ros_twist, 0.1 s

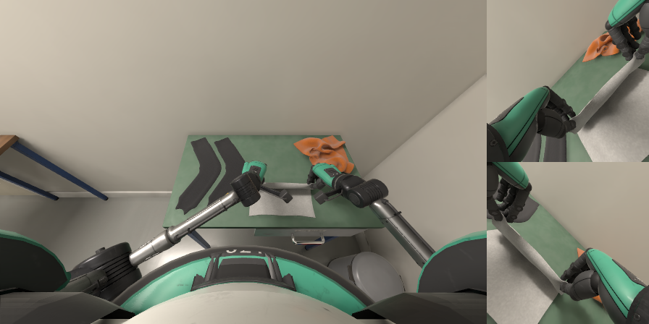R 379 -252 884, 15 3 -99, 96 23 15, 0, tips 14 34 125, 21 49 125, 3 49 126, -12 47 122, -28 49 109. L 386 -57 885, 16 -4 -99, -95 28 -16, 1, tips 15 -35 125, 22 -51 126, 4 -49 127, -12 -47 122, -28 -49 109. Base. Head 0 53. Camera 84 0 1420, 59 0 -81, 0 -100 0

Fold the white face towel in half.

right_twist: {linear: {x: -0.140, y: 0.000, z: -0.095}, angular: {x: 0.06, y: -0.24, z: -0.02}}
right_gripper: {position: 0.000}
right_thumb: {thumb_x: 0.000, thumb_y: 0.000, thumb_z: 0.000}
right_index: {index_x: 0.000, index_y: 0.000, index_z: 0.000}
right_middle: {middle_x: 0.000, middle_y: 0.000, middle_z: 0.000}
right_ring: {ring_x: 0.000, ring_y: 0.000, ring_z: 0.000}
right_little: {little_x: 0.000, little_y: 0.000, little_z: 0.000}
left_twist: {linear: {x: -0.136, y: 0.001, z: -0.095}, angular: {x: -0.04, y: -0.22, z: 0.00}}
left_gripper: {position: 0.000}
left_thumb: {thumb_x: 0.000, thumb_y: 0.000, thumb_z: 0.000}
left_index: {index_x: 0.000, index_y: 0.000, index_z: 0.000}
left_middle: {middle_x: 0.000, middle_y: 0.000, middle_z: 0.000}
left_ring: {ring_x: 0.000, ring_y: 0.000, ring_z: 0.000}
left_little: {little_x: 0.000, little_y: 0.000, little_z: 0.000}
cmd_vel: {linear: {x: 0.000, y: 0.000}, angular: {z: 0.00}}
head: {pan: 0.00, tilt: 0.00}
